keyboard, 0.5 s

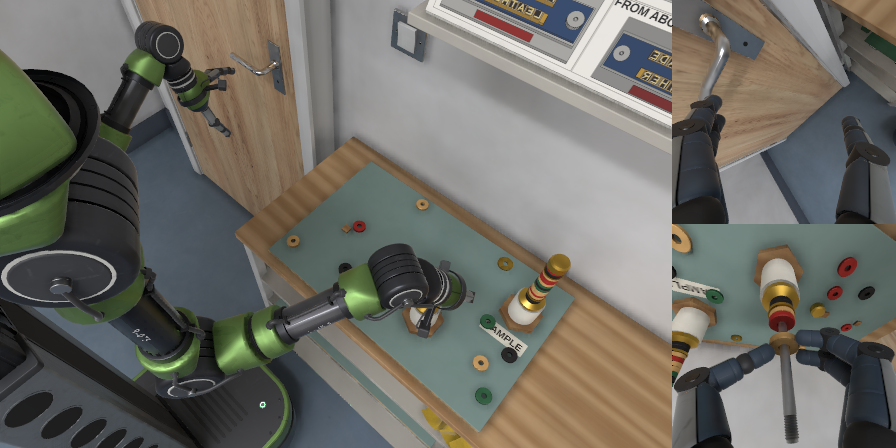R 171 808 393, 11 89 45, -96 -3 29, 20, tips 0 -18 127, 12 19 131, -12 19 132. L -283 778 882, 37 76 54, -3 59 -81, 126, tips 0 75 145, 12 -74 147, -12 -74 147. Base. Camera 1775, -2 83 56, 100 2 0

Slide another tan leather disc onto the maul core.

R> f11 z2 thumb 0 -11 4 index 0 9 4 middle 0 11 5
